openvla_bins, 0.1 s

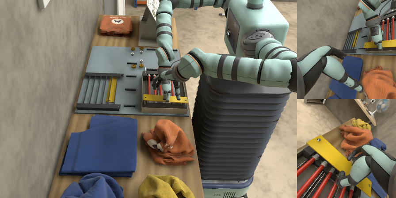R 79 2 1306, -3 75 67, -1 67 -75, 22, tips 14 15 91, 14 63 91, 5 38 53. L 68 -26 1052, -4 75 65, 77 44 -46, 81, tips 13 10 103, 18 -89 104, 3 -90 105. Base. Camera 927, 5 -75 -66

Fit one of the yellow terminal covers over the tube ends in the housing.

128 129 129 128 128 128 23 128 128 128 128 128 128 128 128 128 128 128 128 128 128 128 255 128 128 128 128 128 128 128 128 128 128 128 128
